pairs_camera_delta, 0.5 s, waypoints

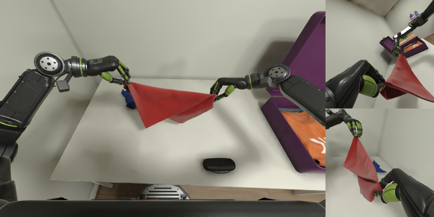R 232 -48 561, -44 68 59, -68 -68 27, 0, tips 15 38 125, 21 50 126, 7 50 126, -13 47 122, -28 49 109. L -140 -109 481, 52 36 77, -77 59 24, 0, tips 16 -36 124, 21 -48 125, 3 -48 125, -12 -47 122, -28 -49 109. Base. Head 0 52. Camera 677, 0 -62 -79

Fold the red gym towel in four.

R: position x=+66 y=-24 z=-28 rotation rx=+6.6 ry=+1.8 rz=-3.9 thumb thumb_x=+5 thumb_y=+40 thumb_z=-23 index index_x=-3 index_y=-23 index_z=-12 middle middle_x=-3 middle_y=-13 middle_z=-7 ring ring_x=+0 ring_y=+0 ring_z=+0 little little_x=+0 little_y=+1 little_z=+0 | L: position x=-10 y=+30 z=+44 rotation rx=-2.8 ry=-9.0 rz=-1.2 thumb thumb_x=+3 thumb_y=-35 thumb_z=-19 index index_x=-3 index_y=+22 index_z=-12 middle middle_x=+2 middle_y=+11 middle_z=-7 ring ring_x=+0 ring_y=-1 ring_z=+0 little little_x=+0 little_y=+0 little_z=+0 | base forward=+0 left=+0 turn_left=+0.0 | head pan=-0.1 tilt=+0.1
